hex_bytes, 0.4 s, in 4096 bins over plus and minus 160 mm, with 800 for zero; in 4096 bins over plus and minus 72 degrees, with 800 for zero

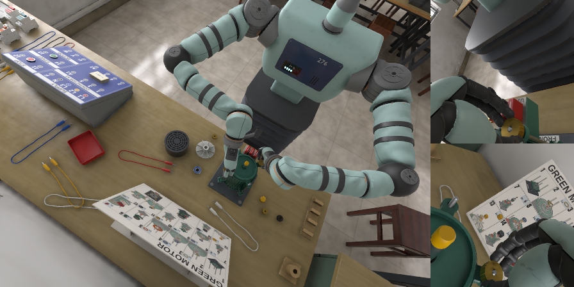R 147 685 242, 0 100 0, -16 0 -99, 21, tips 13 23 104, 20 56 105, 5 56 105. L 279 684 274, 0 100 0, 10 0 -99, 20, tips 13 -23 104, 20 -55 105, 5 -56 104. Base. Camera 1659, 13 89 44, 99 -15 0

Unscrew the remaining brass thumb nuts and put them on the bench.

8057FB8078087F3325F6780E89E7CA7F179D7E87FA7AF7E37FE8038117F480731EF9280D7857D48008377EB7F58427F2800800800
